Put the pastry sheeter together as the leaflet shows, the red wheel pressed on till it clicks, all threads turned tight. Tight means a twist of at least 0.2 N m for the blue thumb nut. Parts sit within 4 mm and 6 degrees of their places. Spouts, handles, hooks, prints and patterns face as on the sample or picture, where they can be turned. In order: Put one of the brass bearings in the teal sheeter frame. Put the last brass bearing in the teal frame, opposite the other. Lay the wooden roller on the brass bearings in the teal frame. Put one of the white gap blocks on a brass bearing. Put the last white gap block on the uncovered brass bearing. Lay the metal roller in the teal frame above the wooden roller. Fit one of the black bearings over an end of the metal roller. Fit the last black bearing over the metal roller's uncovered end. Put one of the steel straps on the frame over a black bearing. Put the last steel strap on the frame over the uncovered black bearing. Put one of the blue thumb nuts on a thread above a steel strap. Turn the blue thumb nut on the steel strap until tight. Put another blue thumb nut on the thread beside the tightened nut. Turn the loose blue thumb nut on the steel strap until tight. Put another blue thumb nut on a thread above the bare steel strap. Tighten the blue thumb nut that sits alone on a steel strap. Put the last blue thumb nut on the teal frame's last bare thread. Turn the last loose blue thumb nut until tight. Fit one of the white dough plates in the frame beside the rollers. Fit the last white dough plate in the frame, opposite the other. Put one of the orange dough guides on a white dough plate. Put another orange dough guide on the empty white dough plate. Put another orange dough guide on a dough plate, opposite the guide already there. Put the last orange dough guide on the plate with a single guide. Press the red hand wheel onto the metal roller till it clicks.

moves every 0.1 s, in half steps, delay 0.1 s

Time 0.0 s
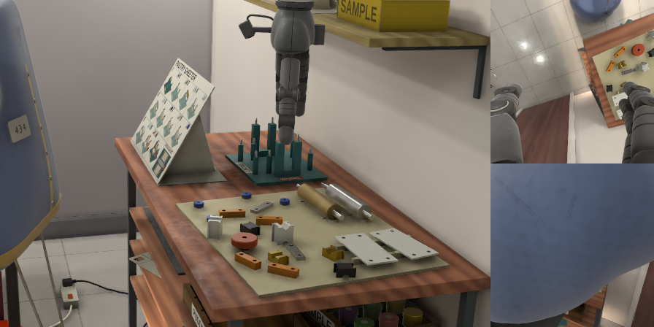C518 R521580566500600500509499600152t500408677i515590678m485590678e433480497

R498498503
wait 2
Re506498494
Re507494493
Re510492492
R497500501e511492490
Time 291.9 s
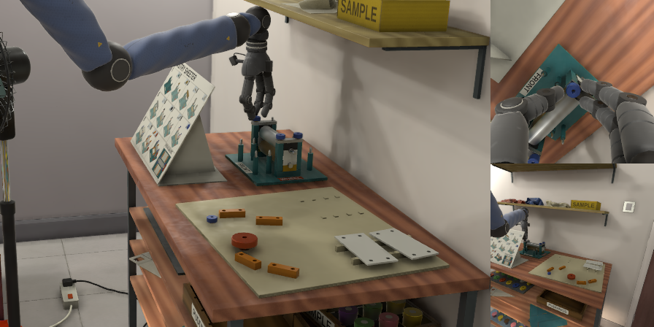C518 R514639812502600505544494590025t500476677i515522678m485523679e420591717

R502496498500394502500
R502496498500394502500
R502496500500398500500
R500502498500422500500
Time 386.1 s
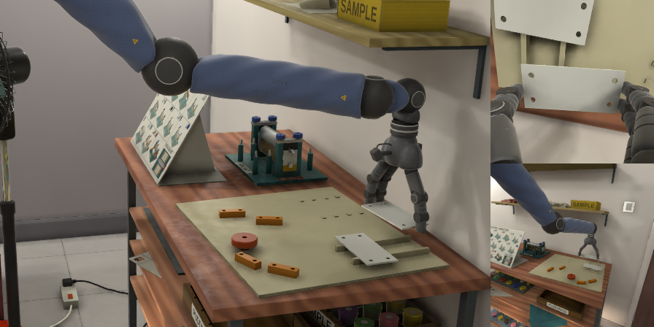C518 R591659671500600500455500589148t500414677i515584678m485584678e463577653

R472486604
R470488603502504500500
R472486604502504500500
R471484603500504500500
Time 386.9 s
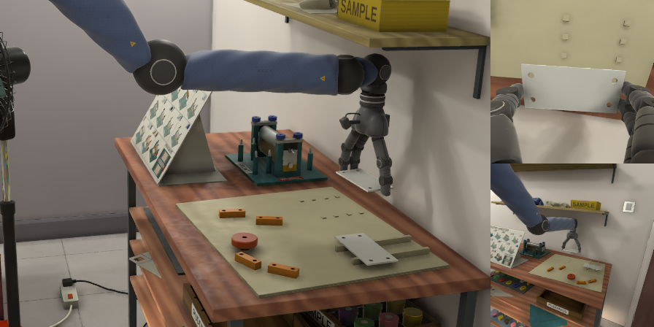C518 R580653715500600499461501592148t500414677i515584678m485584678e455582675

R469482601502504500500
R467484601504504500500
R467484601504502498500
R467486601504502498500
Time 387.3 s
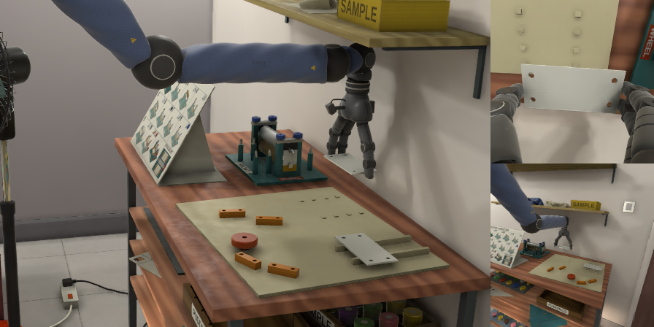C518 R573651737500600500464500593148t500414677i515584678m485584678e453582686

R467484601504502496500
R465488601504502496500
R465490601504502498500e492482551
R465488601504502498500e494476556
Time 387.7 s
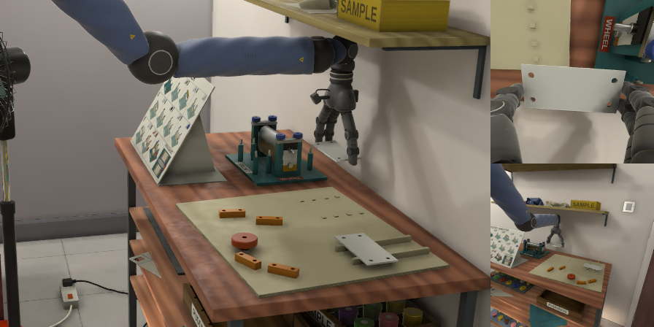C518 R567649759502600503465498594148t500414677i515584678m485584678e450581695

R463492601e494474552
R461492600502502498500e500472550
R459494598e500470550
R458496592e500466552
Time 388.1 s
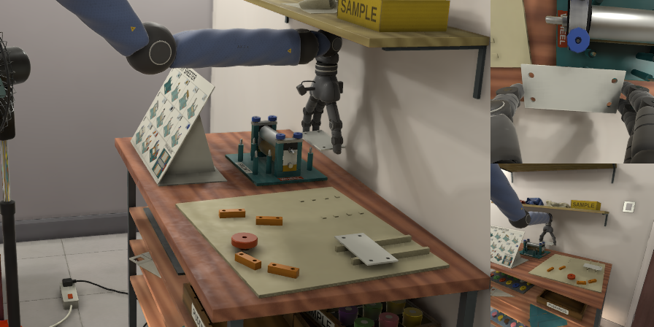C518 R559648781503600504467497594148t500414677i515584678m485584678e447578706

R452502585500500502500
R451508565498500504500
R451512541496500504500i500492502m500492502
R456514517494500501500
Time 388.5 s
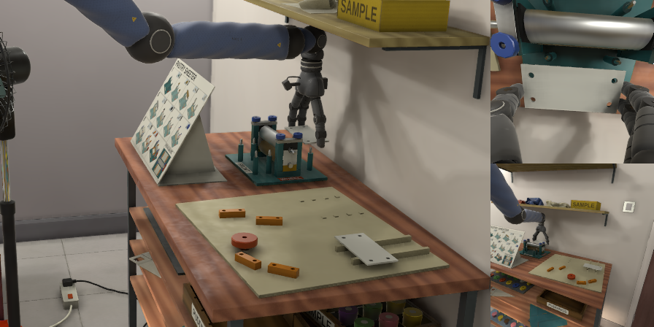C518 R550650798501600502467498594148t500414677i515584678m485584678e445573716

R466512502496500502500
R480508496
hold
R496496500
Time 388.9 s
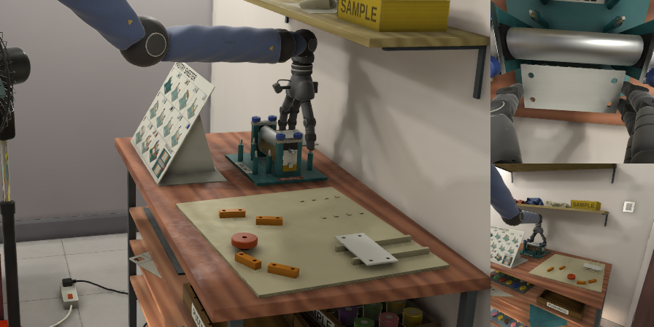C518 R544653799500600500467500594148t500413677i515583678m485583678e442576717

hold
R496496500498500500500
R496500502496500502500
R496506502496500504500
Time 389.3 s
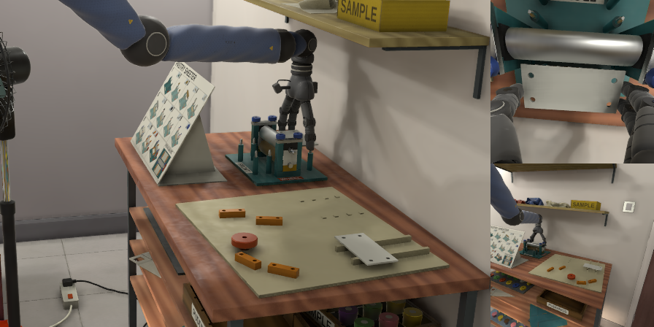C518 R544653799500600499467501594148t500413677i515583678m485583678e442575717

R498510500
R498510498
R496510498
R496510500
